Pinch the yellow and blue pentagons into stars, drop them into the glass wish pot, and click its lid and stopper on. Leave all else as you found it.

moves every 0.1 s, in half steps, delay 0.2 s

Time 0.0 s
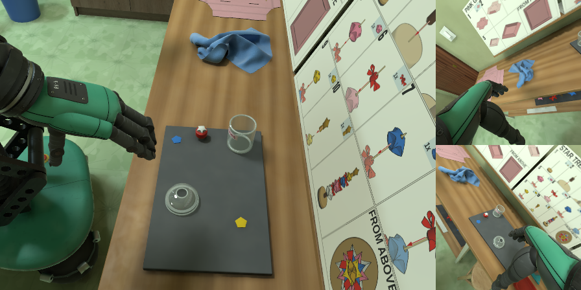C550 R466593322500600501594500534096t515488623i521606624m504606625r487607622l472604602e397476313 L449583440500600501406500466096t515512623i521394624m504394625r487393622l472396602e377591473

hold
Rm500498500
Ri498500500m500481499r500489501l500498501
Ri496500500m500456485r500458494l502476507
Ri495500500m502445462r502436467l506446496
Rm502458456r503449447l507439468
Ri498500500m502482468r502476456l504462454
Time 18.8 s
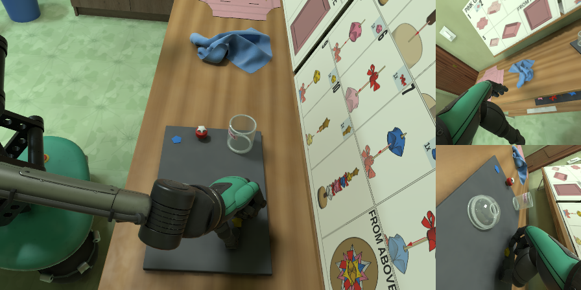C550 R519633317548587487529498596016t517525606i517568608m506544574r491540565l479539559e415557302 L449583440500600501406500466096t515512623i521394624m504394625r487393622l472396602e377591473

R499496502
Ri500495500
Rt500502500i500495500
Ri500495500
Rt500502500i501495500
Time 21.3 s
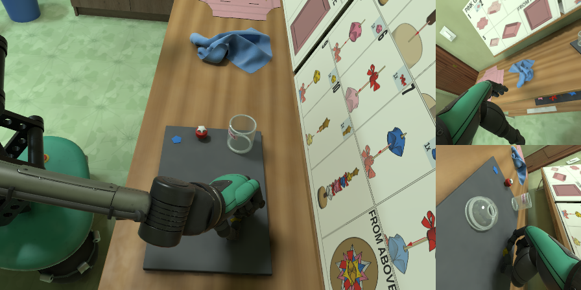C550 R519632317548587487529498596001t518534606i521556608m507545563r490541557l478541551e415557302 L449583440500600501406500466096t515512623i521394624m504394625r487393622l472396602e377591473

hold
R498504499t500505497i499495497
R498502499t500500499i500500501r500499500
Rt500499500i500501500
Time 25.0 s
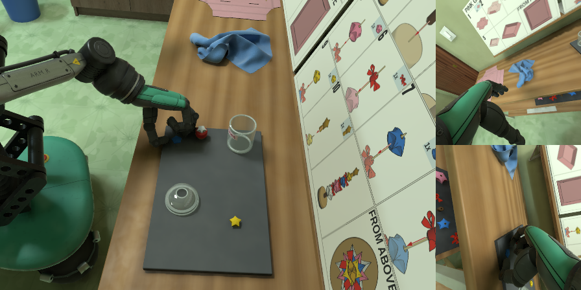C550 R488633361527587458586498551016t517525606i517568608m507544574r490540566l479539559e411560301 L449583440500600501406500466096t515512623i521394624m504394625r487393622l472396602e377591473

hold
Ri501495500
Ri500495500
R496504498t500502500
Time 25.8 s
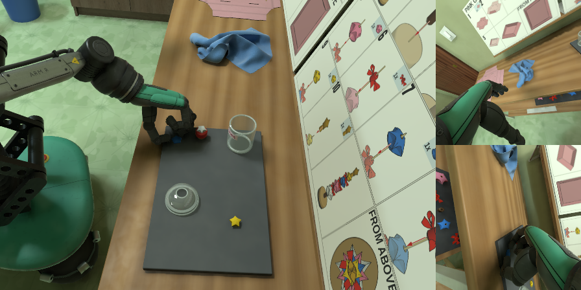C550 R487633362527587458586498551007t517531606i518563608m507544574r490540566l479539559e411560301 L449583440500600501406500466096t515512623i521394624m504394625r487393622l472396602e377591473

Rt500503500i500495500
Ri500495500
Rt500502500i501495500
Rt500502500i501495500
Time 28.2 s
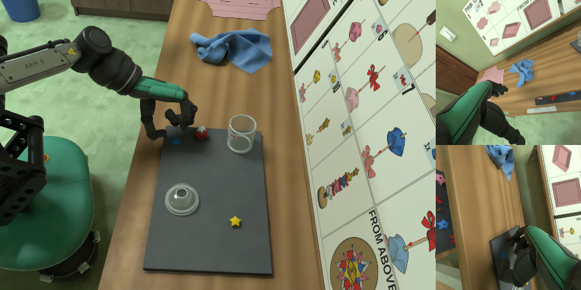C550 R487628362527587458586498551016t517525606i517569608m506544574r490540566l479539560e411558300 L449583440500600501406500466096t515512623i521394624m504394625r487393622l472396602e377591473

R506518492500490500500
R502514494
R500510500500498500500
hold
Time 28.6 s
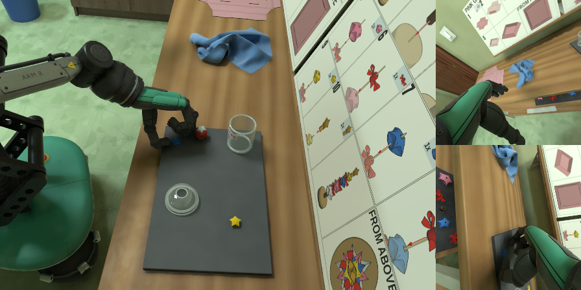C550 R489631359531586461581497559016t517525606i517569608m506544574r490540566l479539560e410556298 L449583440500600501406500466096t515512623i521394624m504394625r487393622l472396602e377591473

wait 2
Rt501503500i500497500
Rt501505500i501495500
R500502500
Ri500495500
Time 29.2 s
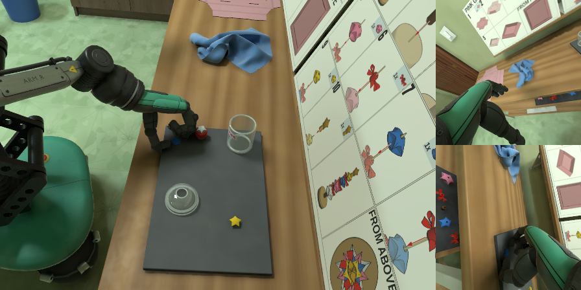C550 R489633359532586461580498560016t517525606i517569607m506544574r490540566l479539560e410557298 L449583440500600501406500466096t515512623i521394624m504394625r487393622l472396602e377591473

Ri500495500
Rt500502500i500495500
Rt500502500i500495500
Rt500503500i500495500
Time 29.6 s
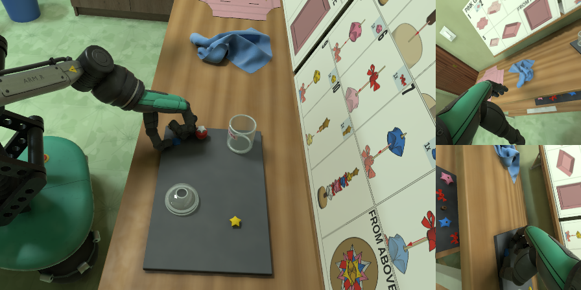C550 R489633359532586461580497560009t517530606i518563608m506544574r490540566l479539560e410557298 L449583440500600501406500466096t515512623i521394624m504394625r487393622l472396602e377591473

Rt500503500i500495500
Rt500503500i500495500
Rt500503500i501495500
Rt500500499i500498499
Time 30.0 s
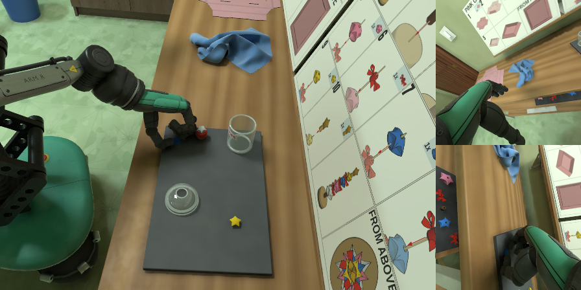C550 R489632360532586461580497560004t517533606i518560608m506544574r490540566l479539560e410557299 L449583440500600501406500466096t515512623i521394624m504394625r487393622l472396602e377591473

Rt501504497i501494496m500500498r500500498l500500498
Rt501507495i502491494m500500497r500500497l501500497
Rt501509496i502490495
Rt501506498i501494498m500500497r500500497l501501497
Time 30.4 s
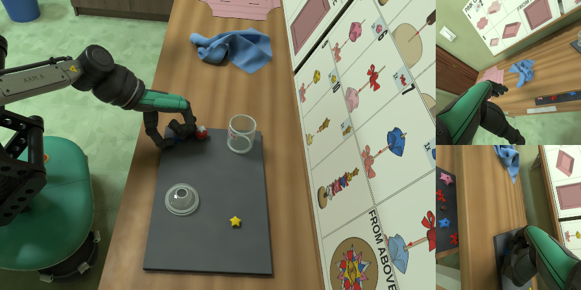C550 R489632360532586461580497560003t517533606i518559608m506544573r490540566l479539559e410557298 L449583440500600501406500466096t515512623i521394624m504394625r487393622l472396602e377591473

Rt501504499i501496499m500500497r500500497
Rt500495503i499504504m501500500r500500499l500500499
Rt499500503i499499503m500500505r500500504l500499504
Rt499502503r500500505
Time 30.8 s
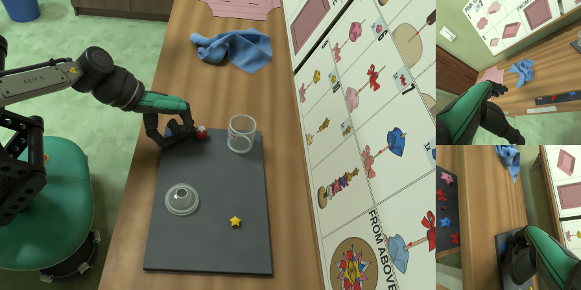C550 R489633359532586461580497560000t518540604i520551605m506544569r490540562l479540556e410557298 L449583440500600501406500466096t515512623i521394624m504394625r487393622l472396602e377591473

hold
Rt500504500
R500500500t501503498i501497499
Rt501507496i501494497m500500497r500500497l500501498
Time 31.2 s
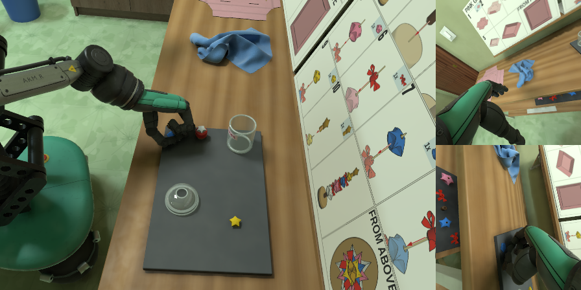C550 R489632360532586461580497560000t517540607i519551607m506543574r490540566l479539559e410557298 L449583440500600501406500466096t515512623i521394624m504394625r487393622l472396602e377591473

Rt502510494i502490494l501500497
Rm500500497r500500497l501500497
Rm500500497r500500497l501500497
R500496500500498500500t502509495i502492495
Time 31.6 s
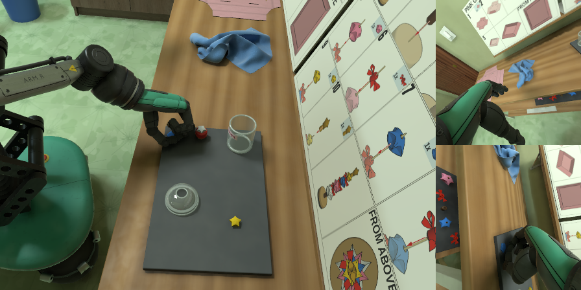C550 R489632360532586461580497560000t517541606i519551607m506543571r490540564l479539557e410557298 L449583440500600501406500466096t515512623i521394624m504394625r487393622l472396602e377591473

R500484500500490500500t501502499i500500498m500499500r499500500l500501500
R499472502501480498500t500492500i498511500m500500502r500500502l500500502
R498476506501466498500t500486501i498517500m500501504r500501504
R495486507502456501500t500487501i498515501l500500502
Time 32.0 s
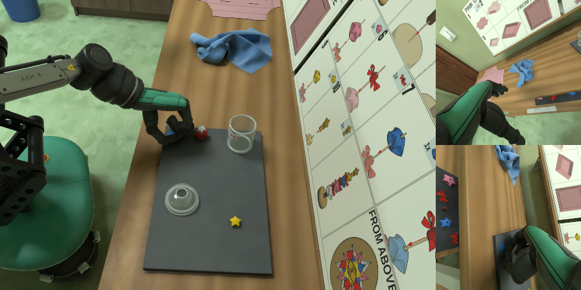C550 R489631360534586463577497563000t517540606i519551607m506543570r490540562l479540556e410556298 L449583440500600501406500466096t515512623i521394624m504394625r487393622l472396602e377591473

R495494507501450503500t500491502m500500502r500500502l500500502
R498498506499450502500t500496500m500500502r500500501
R495502507500450500500i500501500l500500502
R495502507502452501500m500500501
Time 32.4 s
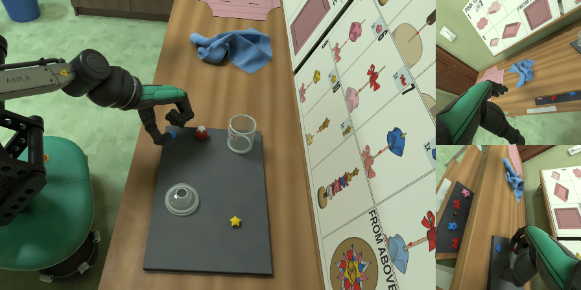C550 R488628362543587475553497585014t517527607i517568608m506544573r490541565l479539558e408548294 L449583440500600501406500466096t515512623i521394624m504394625r487393622l472396602e377591473

R497502503502460501500
R498502504502468501500
R498502504500472500500
R498502504500472500500
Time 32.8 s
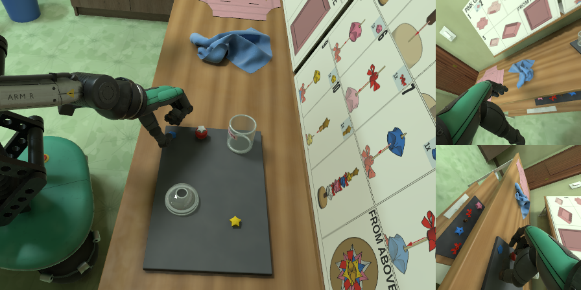C550 R488628363549587490524497597016t517525607i517568608m506544574r490541566l479539560e408544293 L449583440500600501406500466096t515512623i521394624m504394625r487393622l472396602e377591473

R496504505500472500500
R495504507500474500500
R498504506500480500500
R498504504502488501500e507502505
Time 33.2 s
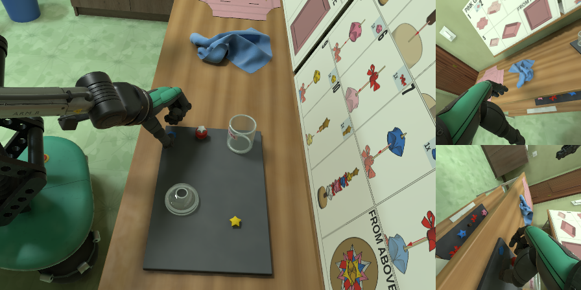C550 R487629364550586500505497600016t517525607i517568608m506544574r490541566l479539560e410543294 L449583440500600501406500466096t515512623i521394624m504394625r487393622l472396602e377591473

R499502502502494501500
R500500500
hold
R500500500
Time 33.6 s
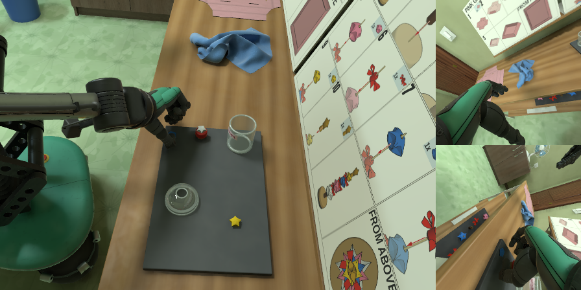C550 R487630365550586505497496600016t517525607i517568608m506544574r490541566l479539560e410544294 L449583440500600501406500466096t515512623i521394624m504394625r487393622l472396602e377590473

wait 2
R498504499497476501500
R496508498497454501500
R497510501500454500500
R498510499501468498500
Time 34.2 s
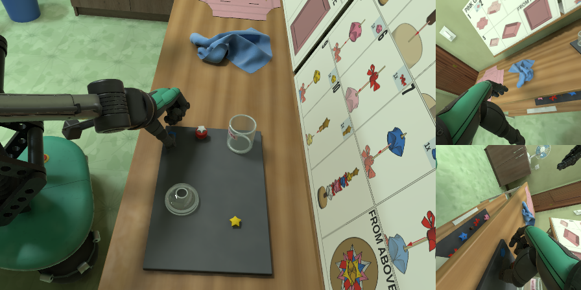C550 R487630365549587506491498600016t517525607i517568608m506544574r490541566l479539560e411545295 L449583440500600501406500466096t515512623i521394624m504394625r487393622l472396602e376590473

R498508499500484500500
R500504500
hold
R500502500
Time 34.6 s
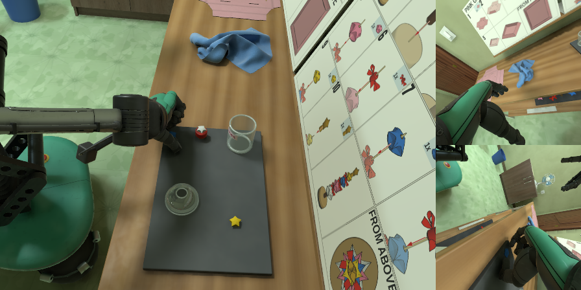C550 R487632365547586519467498594016t517525607i517568608m506544574r490541566l479539560e413549297 L449583440500600501406500466096t515512623i521394624m504394625r487393622l472396602e376590473

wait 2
R499502502t501505500i501495500
hold
R497502501
Ri500495500
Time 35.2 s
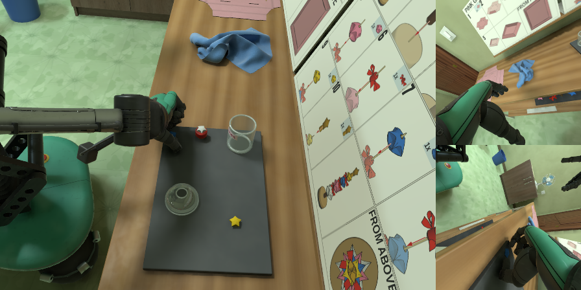C550 R486633366547587518467498594013t517527606i518566608m506544574r490541566l479539560e413549297 L449583440500600501406500466096t515512623i521394624m504394625r487393622l472396602e376590473

Ri500495500
Rt500502500
R500504500t500503500i500495500
Rt500504500
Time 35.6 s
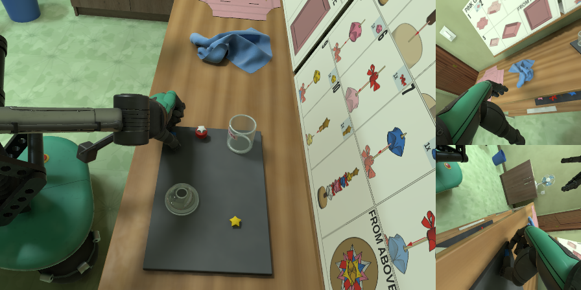C550 R486633366546587519467498594007t517530606i518562608m506544574r490541566l479539560e413549297 L449583440500600501406500466096t515512623i521394624m504394625r487393622l472396602e376590473

Rt500501500i500499500
R501504498t501503498i501497498m500500499l500500499
Rt501506496i501493496m500500497r500500497l500500497
Rt502509495i502490495l501500497
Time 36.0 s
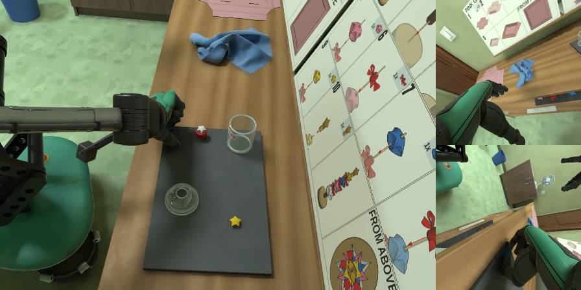C550 R486632366547587519467498594005t517532607i518560608m506544574r490541566l479539560e413549297 L449583440500600501406500466096t515512623i521394624m504394625r487393622l472396602e376590473

Rt501508496m500500497r500500497
Rt501509496i502489495m500500497r500500497l501501498
Rm500500497l501500498
Rm500500497r500500497l500500498
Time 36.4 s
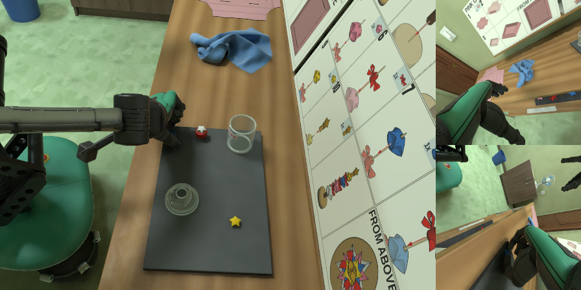C550 R486633366547587519467497594004t517533605i518560607m506544571r490541563l479539557e413549297 L449583440500600501406500466096t515512623i521394624m504394625r487393622l472396602e376590473

Rm500500497r500500497l500500498
hold
Rm500500497r499501497l500501498
hold
Rt501507496i502490495m500500497l500501498
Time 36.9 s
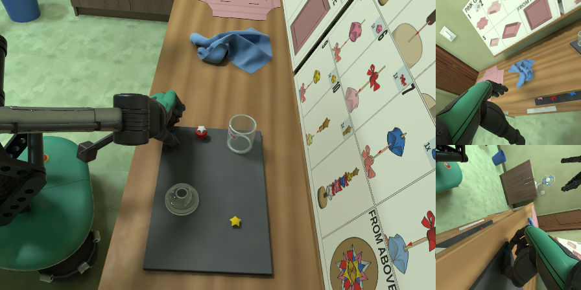C550 R486632366547587519467497594004t517533606i518560608m507544566r490541558l479540553e413549297 L449583440500600501406500466096t515512623i521394624m504394625r487393622l472396602e376590473

R500504496500506500500t501506497i502492496m500501498r500501499
R500502494500516500500t501505498i501493497l500501499
R503502488498528499500t501504499r500502499
R504504484498536499500t501503499i501494497
R503504482500542500500
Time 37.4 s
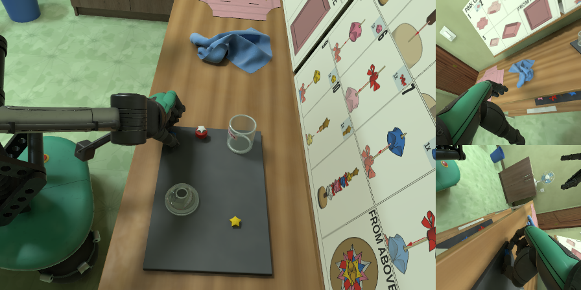C550 R486632366547587516472497596004t517533606i518560608m507545563r490542557l478541551e412548297 L449583440500600501406500466096t515512623i521394624m504394625r487393622l472396602e376590473

R503504482500542500500
R504504484500534500500t501502499i501495498
R503504488500528500500m500500501
R503504488498524499500t500502499r500500501
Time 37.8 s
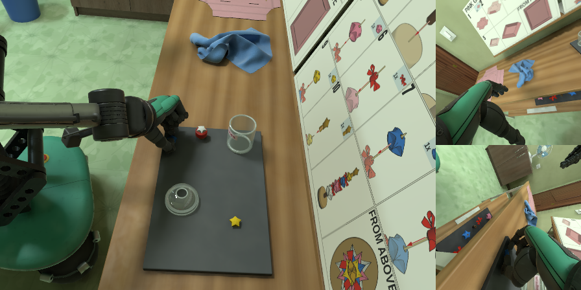C550 R487633362550587502499498600004t517533606i518560608m507545563r490543556l478542551e410544294 L449583440500600501406500466096t515512623i521394624m504394625r487393622l472396602e376590473

R502504490498524499500l501499501
R502504490500522500500
R500502489500522500500
R500502489500522500500
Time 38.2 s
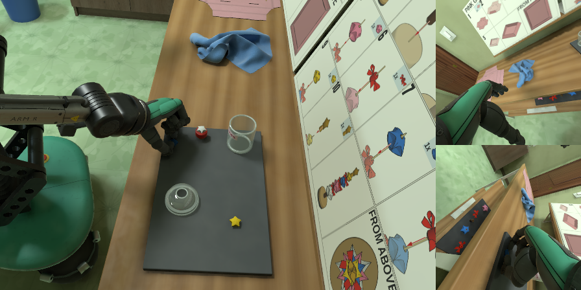C550 R488633360550587493517498598004t517533606i518560607m507545564r490543557l478542551e410543294 L449583440500600501406500466096t515512623i521394624m504394625r487393622l472396602e376590473

R503504488500528500500
R504502486500536500500
R505502483499542497500
R507502483499542497500
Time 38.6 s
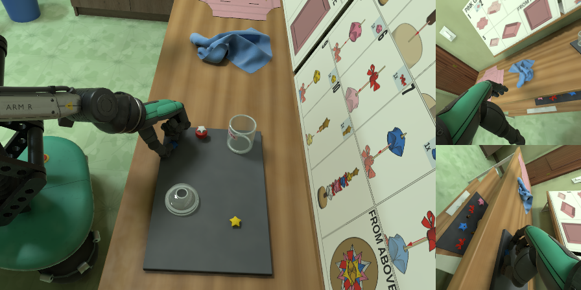C550 R488633358547587485533498594004t517533606i518560607m507545564r490543557l479541552e408544293 L449583440500600501406500466096t515512623i521394624m504394625r487393622l472396602e376590473

R505502483501542498500
R504502484500544500500
R504502484500544500500
R504502484498542499500
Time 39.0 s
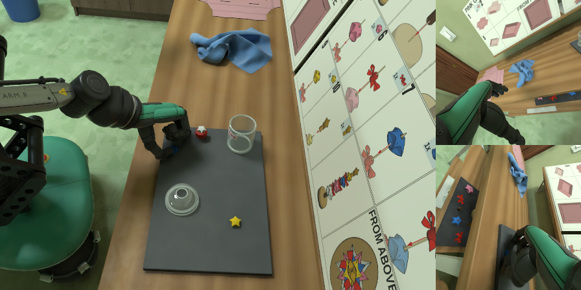C550 R488633355541587472560498580004t517533606i518560608m507545564r490543557l479541552e407547293 L449583440500600501406500466096t515512623i521394624m504394625r487393622l472396602e376590473

R503502484498542499500e502532512
R503502484500542500500
R502502486500538500500
R503502488498530499500
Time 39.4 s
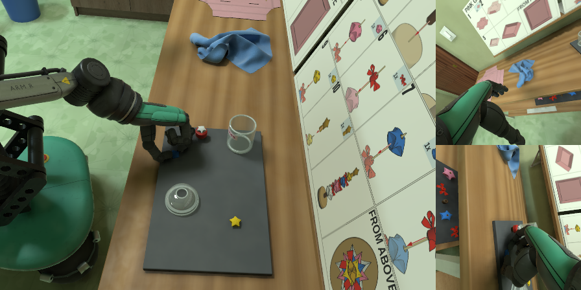C550 R489633351531587461581498559004t517533606i518560608m507545564r490543557l479541552e408552295 L449583440500600501406500466096t515512623i521394624m504394625r487393622l472396602e376590473

R501502492498520499500
hold
hold
R501502498
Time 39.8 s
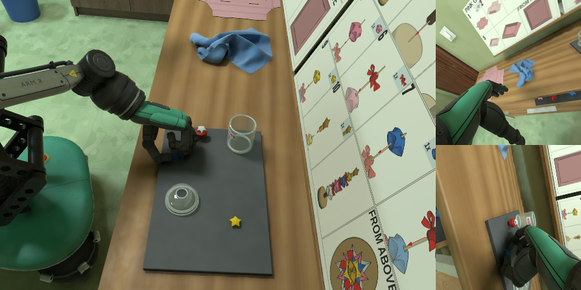C550 R489633349522587455592498540004t517533606i518560608m507545564r490543557l479541552e409556298 L449583440500600501406500466096t515512623i521394624m504394625r487393622l472396602e376590473

hold
Rt500501499i500498499
R501500498t500501500i500499500
Rt500499500i500501500
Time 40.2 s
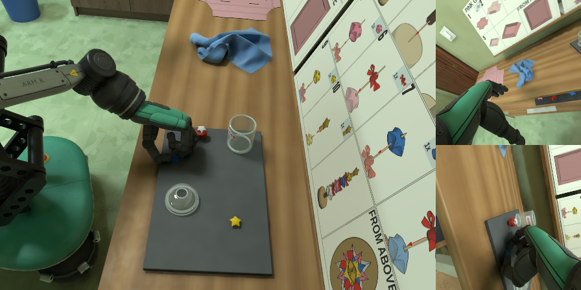C550 R489633349521587455592498539004t517533606i518560608m507545564r490543557l479541552e409557298 L449583440500600501406500466096t515512623i521394624m504394625r487393622l472396602e376590473

R501498498t500498500i500502500
R500494500500496500500t500497500i500503500
R500484500500488500500t500496500i500505500m500500501r500500501l500500501
R500482500500476500500t500494501i499507500m500499505r500499502l500499504
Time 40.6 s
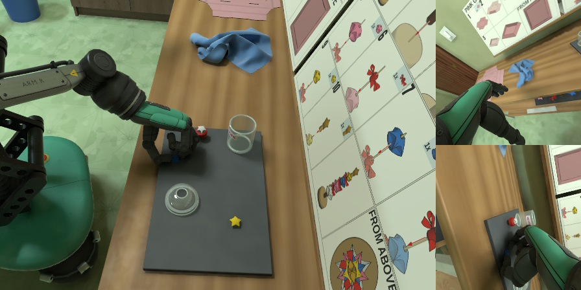C550 R489632348521586454592498539006t517532606i518561608m507545564r490543557l479541552e409557298 L449583440500600501406500466096t515512623i521394624m504394625r487393622l472396602e376590473

R500486500500464500500t500496500m500499507r500497504
R501492498500454500500m500499507r500499503l500499502
R501494498502450501500t500499500m500500505l500500502
R501498498502450501500m500500503r500500502
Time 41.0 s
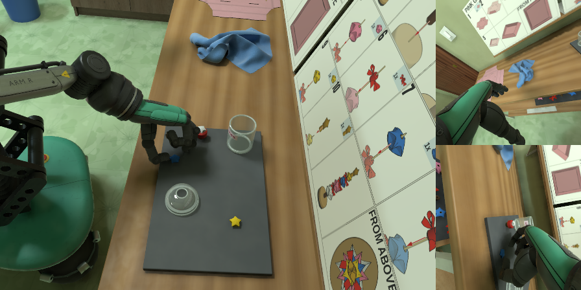C550 R489630349530586459582498557015t517526606i517568608m507544569r490541560l478540556e408551295 L449583440500600501406500466096t515512623i521394624m504394625r487393622l472396602e376590473

R499500497500452500500m500500502
R499500497500454500500r500500502l500500502
R498500499501456503500r500500502
R501502498501460503500r500500502
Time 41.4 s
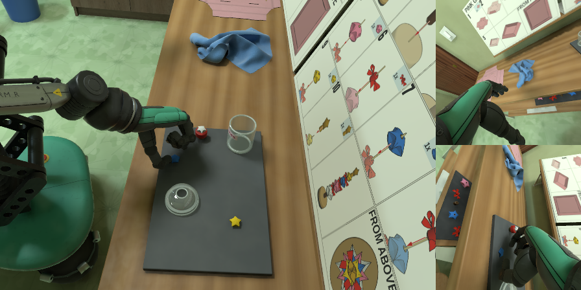C550 R490629349542586472557498582016t517525607i517569608m506543574r490541562l478540557e406543292 L449583440500600501406500466096t515512623i521394624m504394625r487393622l472396602e376590473

R501502498502468501500r500500502l501500501
R501502498500476500500
R500502500500480500500r500499501l501499501
R500502500500484500500r500499501
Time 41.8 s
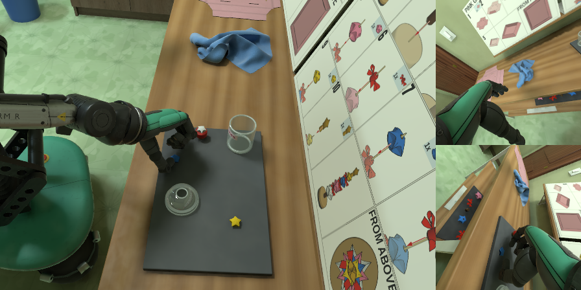C550 R490630349547587485534498594016t517525607i517569608m506543574r490541565l478540559e405540291 L449583440500600501406500466096t515512623i521394624m504394625r487393622l472396602e376590473

R499502502500488500500
hold
R499502502
R499502502500498500500
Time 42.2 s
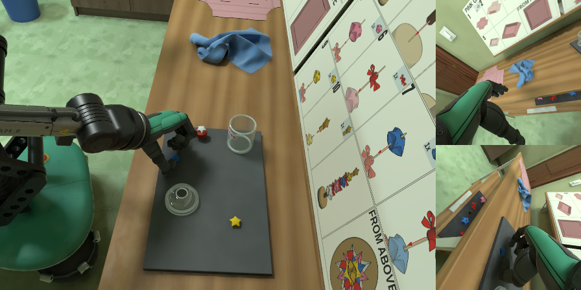C550 R490630349549587489524498597016t517525607i517569608m506543574r490540566l479539560e406540291 L449583440500600501406500466096t515512623i521394624m504394625r487393622l472396602e376590473

R498500499
hold
hold
R497508501500494500500
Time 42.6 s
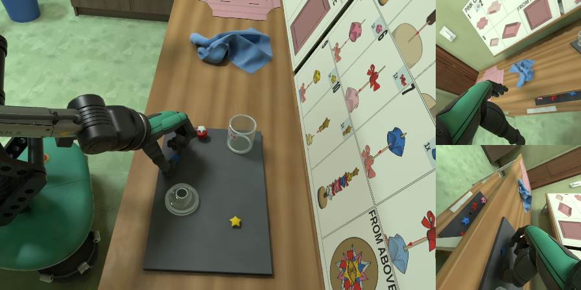C550 R490630349549587490523498597016t517525607i517569608m506543574r490540566l479539560e406540291 L449583440500600501406500466096t515512623i521394624m504394625r487393622l472396602e376590473

R497514503500488500500
R498514504
R501508503
hold
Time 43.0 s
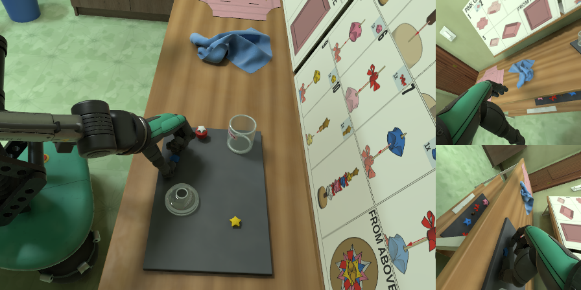C550 R490632349550586492518498598016t517525607i517569608m506543574r490540566l479539560e406541292 L449583440500600501406500466096t515512623i521394624m504394625r487393622l472396602e376590473

hold
hold
R500500500t500503500i500497500
R498498499t500505500i500495500
hold
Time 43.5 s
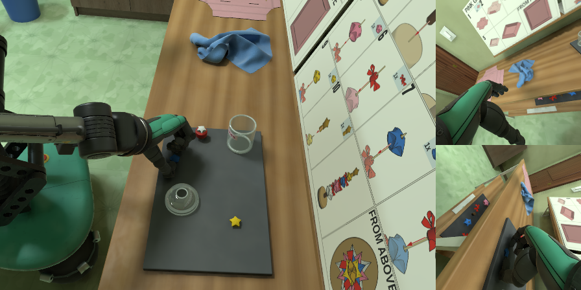C550 R490633350550586492518498598016t517525606i517569608m506543574r490540566l479539560e407542292 L449583440500600501406500466096t515512623i521394624m504394625r487393622l472396602e376590473

Ri501495500
Ri501495500
Rt501501500i501495500
Rt500502500i500495500
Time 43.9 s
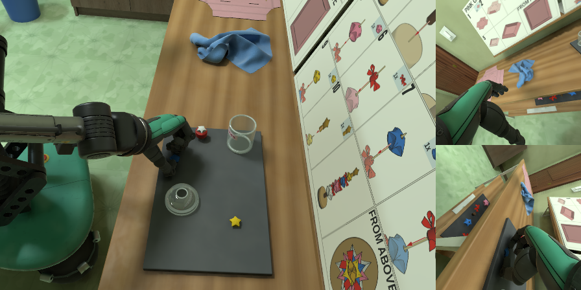C550 R490633349550587492518498598009t517530606i518564608m507543574r490540566l479539560e406542292 L449583440500600501406500466096t515512623i521394624m504394625r487393622l472396602e376590473

Rt500503500i500495500
Rt500504500i500495500
Rt501500500i500499500
Rt501503498i501497498m500500499r500500499l500500499
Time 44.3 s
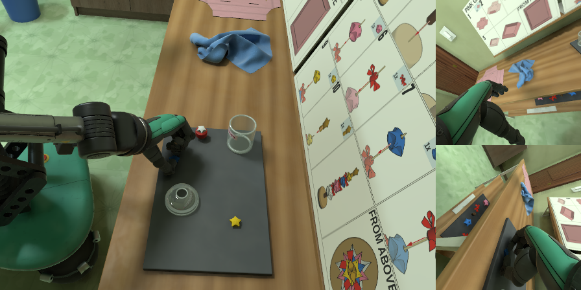C550 R490632350550587492518498598004t517532607i518558608m507543574r490540566l479539560e406541292 L449583440500600501406500466096t515512623i521394624m504394625r487393622l472396602e376590473

Rt501507495i502493495m500500497r500500497l500500497
Rt501510494i502491494l501500497
R500500500t500509496m500500497r500500497
Ri501492496m500500497r500500497l501501497
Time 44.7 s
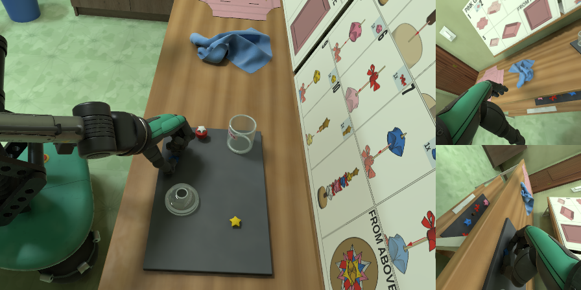C550 R490632349550586492518498598002t518533606i519557608m507543573r490540565l479539559e406541292 L449583440500600501406500466096t515512623i521394624m504394625r487393622l472396602e376590473

Rt500504499i500495499m500500497
Rt501505498i501494498m500500497r500500497
Rt501507496i501494497m500500497r500500497l500500498
Ri501493497m500500497l500500498
